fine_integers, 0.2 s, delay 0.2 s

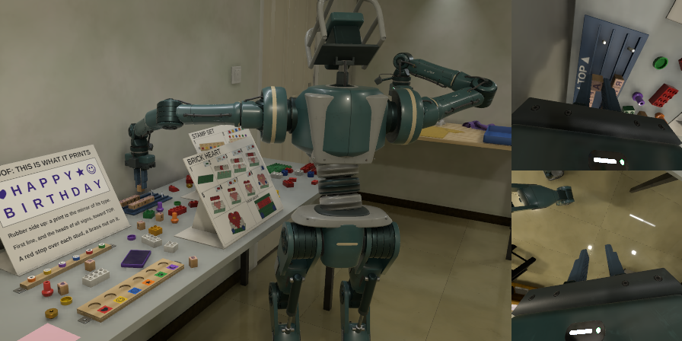R 338 -299 343, 1 1 -100, 100 2 1, 31. L 321 681 70, -1 0 -100, -52 -86 1, 19. Base. Camera -1485 371 633, 96 -7 -27, -6 -100 2
33768,-29929,34312,21930,22432,183,3099,32105,68123,6972,30220,-8406,-106,1901,0,0,0

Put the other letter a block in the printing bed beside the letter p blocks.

33775,-29934,34305,21931,22434,174,3099,32251,68278,6404,30240,-8561,-131,1000,0,1,1
